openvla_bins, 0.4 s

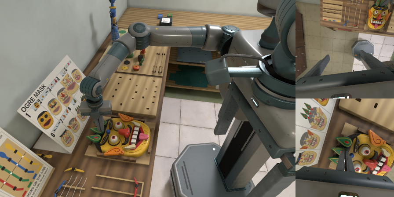R -226 144 949, -2 73 69, 100 -4 7, 4. L 162 113 363, -2 73 68, -11 -68 72, 128. Base. Camera 795, 2 -73 -68

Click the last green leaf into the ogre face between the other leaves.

130 137 139 128 128 128 14 129 128 128 128 128 128 255 128 128 128
